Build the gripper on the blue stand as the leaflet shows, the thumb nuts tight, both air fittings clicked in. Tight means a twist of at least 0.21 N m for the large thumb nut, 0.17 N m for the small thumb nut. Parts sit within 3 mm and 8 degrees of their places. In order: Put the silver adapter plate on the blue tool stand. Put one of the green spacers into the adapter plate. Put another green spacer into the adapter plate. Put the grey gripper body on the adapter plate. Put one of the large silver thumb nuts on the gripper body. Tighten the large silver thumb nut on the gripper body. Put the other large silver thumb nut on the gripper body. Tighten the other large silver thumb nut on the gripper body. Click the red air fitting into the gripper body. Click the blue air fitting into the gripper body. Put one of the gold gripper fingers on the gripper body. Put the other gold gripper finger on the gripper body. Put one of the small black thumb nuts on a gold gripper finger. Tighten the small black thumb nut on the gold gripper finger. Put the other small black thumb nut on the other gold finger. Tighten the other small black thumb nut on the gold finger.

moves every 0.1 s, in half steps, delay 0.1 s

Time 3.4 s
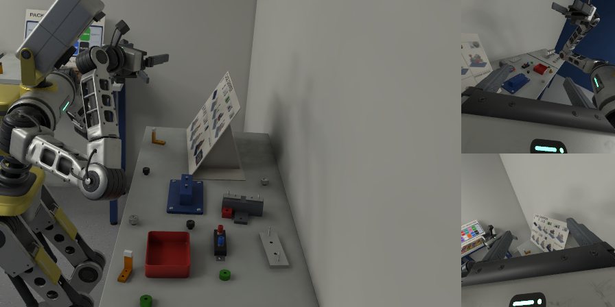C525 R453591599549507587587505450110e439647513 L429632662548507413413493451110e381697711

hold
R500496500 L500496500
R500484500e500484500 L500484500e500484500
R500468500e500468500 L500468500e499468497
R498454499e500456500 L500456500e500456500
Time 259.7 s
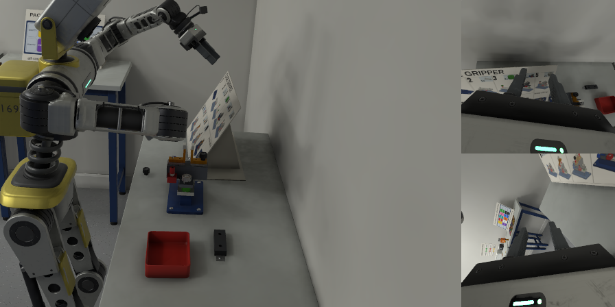C525 R446667658501536593563572472043e473621545 L499611666575564485481500402045e407607716

R501542475482504459500e497518505
R500540472480502463500e497514505
R498540471479500465500e498514503
R498538471478498466500e498512503
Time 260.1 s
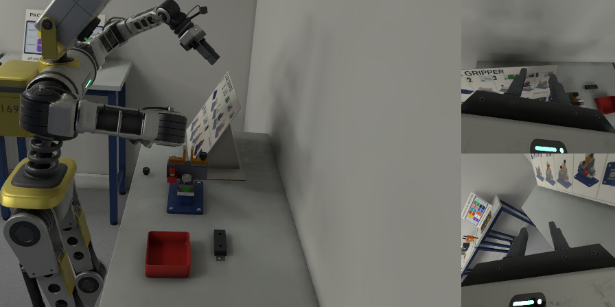C525 R446676653515546588580547462043e472624546 L499611666575564485481500402045e407607716

R496536470476496470500e497516501
R496532470477496473500e498510503
R495530472479496476500e498510503
R496526475482494480500e496512502
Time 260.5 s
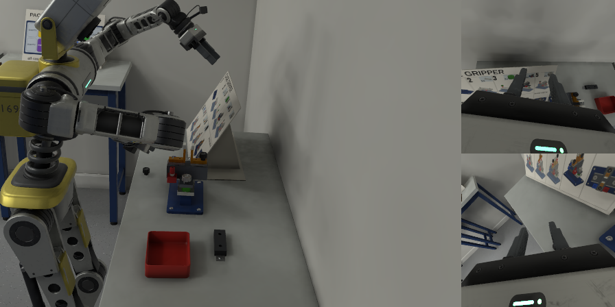C525 R446683646524555580589521459043e472627547 L499611666575564485481500402045e407607716

R495522476482494483500e497510501
R496518479483496486500e499506502
R496514484486496488500e498506503
R498510487492496491500e499502502
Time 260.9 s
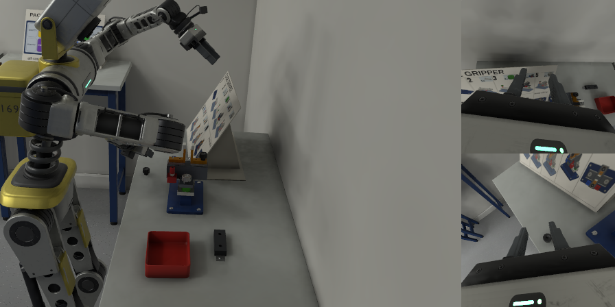C525 R445688641528562573592505461043e471629547 L499611666575564485481500402045e407607716

R499506490494498494500
R500502496
hold
hold
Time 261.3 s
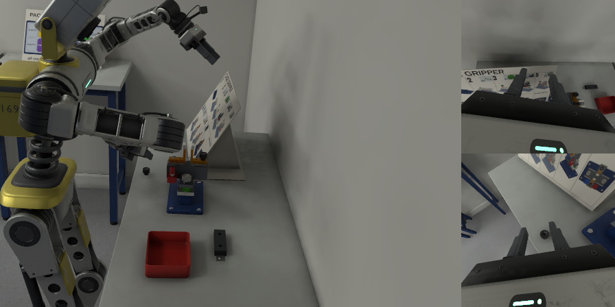C525 R445689640530563571592500462043e471629548 L499611666575564485481500402045e407607716

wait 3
R509522505
R518544508
R515550506
R505542503
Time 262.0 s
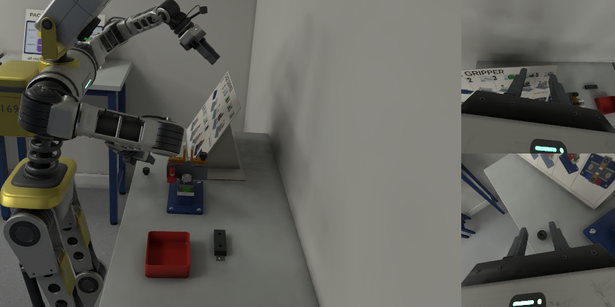C525 R447695641529564571592500462043e471632548 L499611666575564485481500402045e407607716

R500534500
R500526500
R500516500
hold
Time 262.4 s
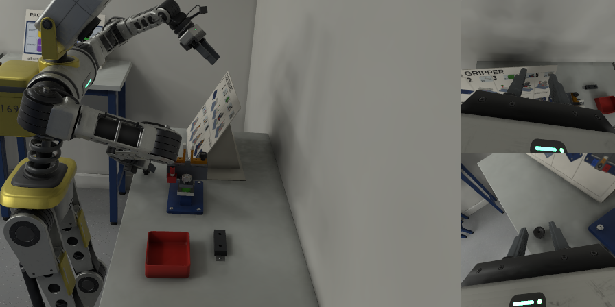C525 R447702641529563571592500462043e469637548 L499611666575564485481500402045e407607716

hold
R500498500500500500460
R500498500500500500460
R500500500500500500462
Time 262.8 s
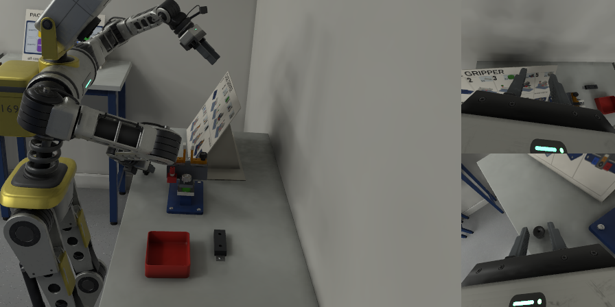C525 R447702641529563571592500462024e469637548 L499611666575564485481500402045e407607716

hold
hold
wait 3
R502476497
R506450494500504500500
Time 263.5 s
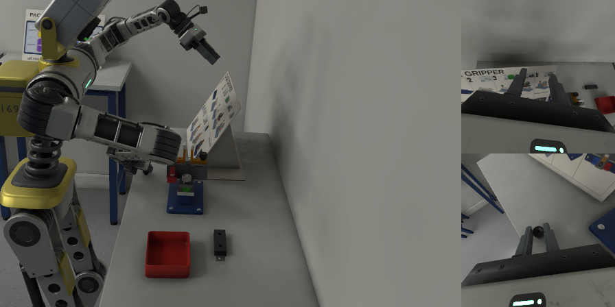C525 R447702641529564571592500462022e469637548 L499611666575564485481500402045e407607716

R513424485500516500500
R521408475500524500500
R526400467500530500500
R528402463500532500500e511456485
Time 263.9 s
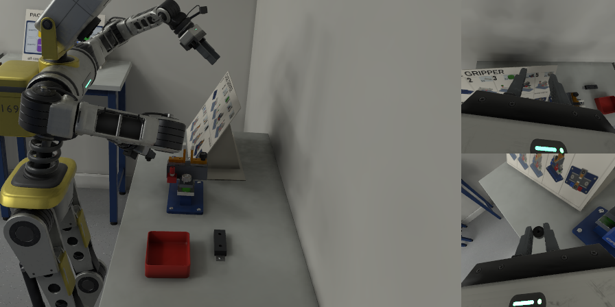C525 R450684637538563567587500451022e472629546 L499611666575564485481500402045e407607716

R536408454498534499500e509460480
R545418443498536499500
R554442427500536500500
R561464415501534498500
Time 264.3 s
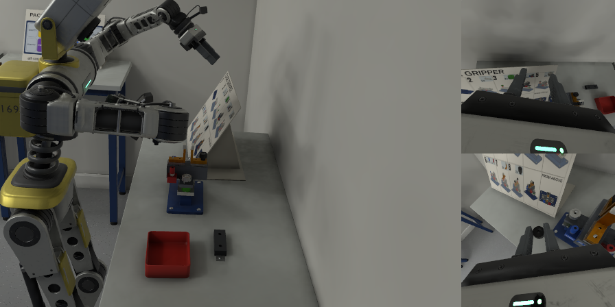C525 R458666626553564556572500431022e474620542 L499611666575564485481500402045e407607716

R563484412501530498500
R557498417500528500500
R541510441500520500500
R525516466500512500500
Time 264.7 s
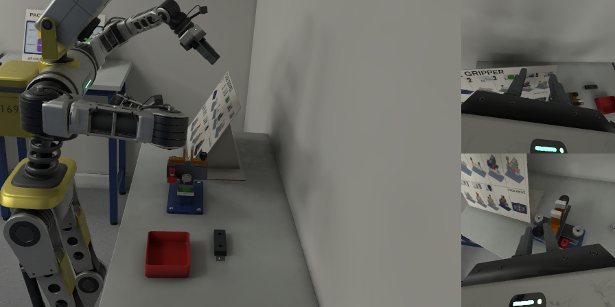C525 R471663609564563544556500417022e474616526 L499611666575564485481500402045e407607716

R510512487
hold
hold
R500500500
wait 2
R500502500
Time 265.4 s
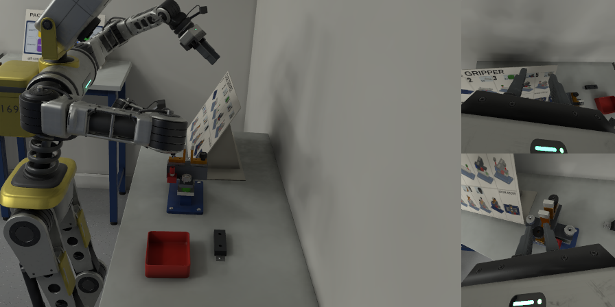C525 R473665606565563542553500415022e474617522 L499611666575564485481500402045e407607716

R498506499
R498510499
R500510500
R500506500
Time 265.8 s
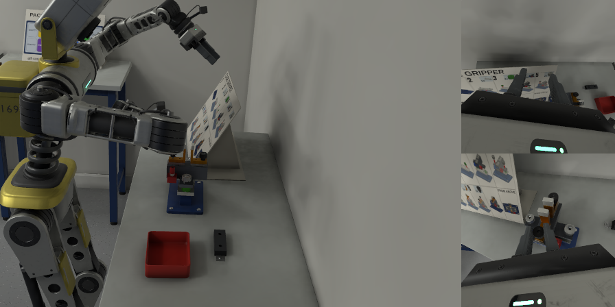C525 R473666606565563542553500415022e474618522 L499611666575564485481500402045e407607716

R500504500
hold
R500500500
hold
R500500500500500500510
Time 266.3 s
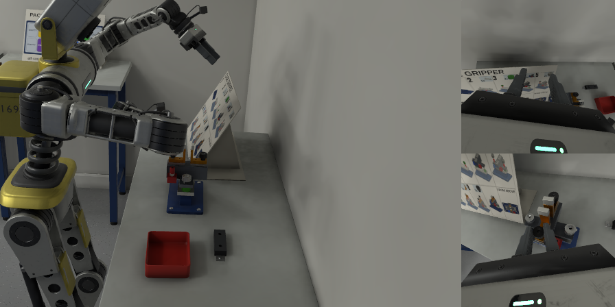C525 R473667606565563542553500415022e474619523 L499611666575564485481500402045e407607716

R500500500500500500505
hold
hold
hold
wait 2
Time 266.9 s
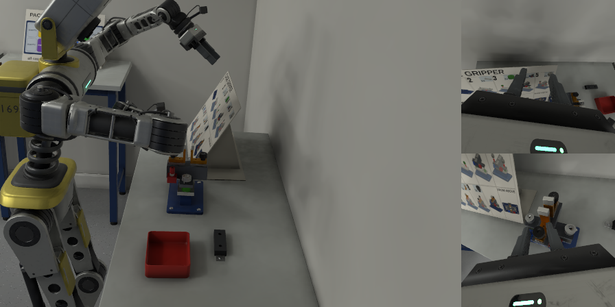C525 R473667606565563542553500415027e474619523 L499611666575564485481500402045e407607716

hold
R500502500496500507500
R502502501487500518500
R503500502483500525500
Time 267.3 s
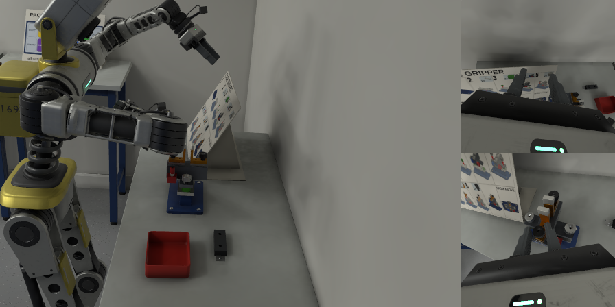C525 R473667606562569539553500415027e474617523 L499611666575564485481500402045e407607716

R501500503481500528500
R500502500481500528500
R500502500483500529500
R498504499483500529500
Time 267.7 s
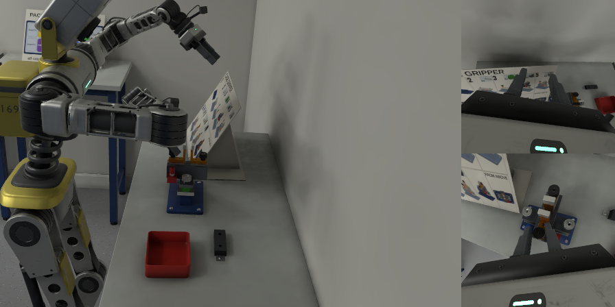C525 R473668606545584528553500415027e474613524 L499611666575564485481500402045e407607716

R498502499483500529500
R497502498481500528500
R497502498481500528500
R495504497483500529500
